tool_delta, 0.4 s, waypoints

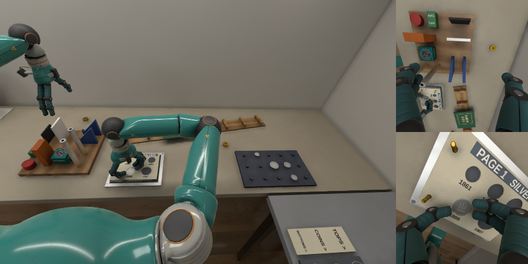R -236 626 418, 2 100 1, 75 -2 66, 34, tips 0 -26 130, 12 25 131, -12 25 131. L -529 432 609, 0 100 0, -6 0 100, 126, tips 0 83 140, 12 -82 142, -12 -82 142. Base. Camera 651, 4 68 73, 100 -6 0

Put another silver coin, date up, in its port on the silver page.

R500496500501501501501t500500500i500500500m500500500 L500500501500500500499t500500500i500500500m500500500 B499501500
